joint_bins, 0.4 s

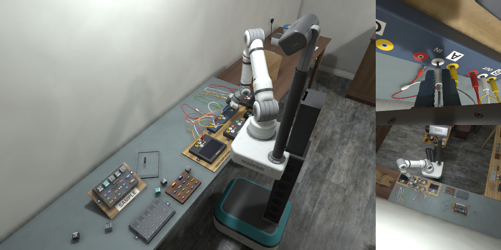R joints 51 44 136 -81 -35 -1, 383 -198 76, 49 30 -82, -51 86 1, 9. Torso joints 599. Base. Camera -178 1125 1279, 40 -61 -68, -85 -52 -4

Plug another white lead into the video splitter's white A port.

127 134 125 134 127 122 0 128 128 128 128
